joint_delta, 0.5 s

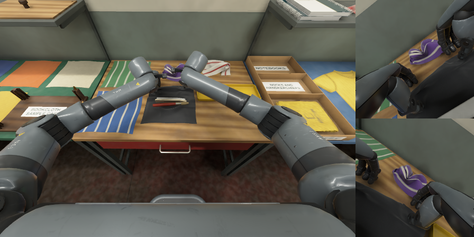R joints 55 28 -56 79 32 -66 60, 707 -39 805, 0 9 -100, 100 0 0, 19, tips 17 29 123, 25 65 125, 6 65 124, -14 65 121. L joints 48 41 -54 90 33 -64 59, 683 113 797, 1 -7 -100, -100 0 -1, 46, tips 17 -15 123, 26 -76 125, 6 -78 124, -15 -76 121. Torso joints 561. Base. Head 0 55. Camera 122 0 1305, 57 0 -82, 0 -100 0

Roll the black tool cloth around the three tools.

R501499500499500500500500t500500500i500500500m500499500r500500500 L505494499486503504496509t500503500i500495500m500494501r500495500 B500500500
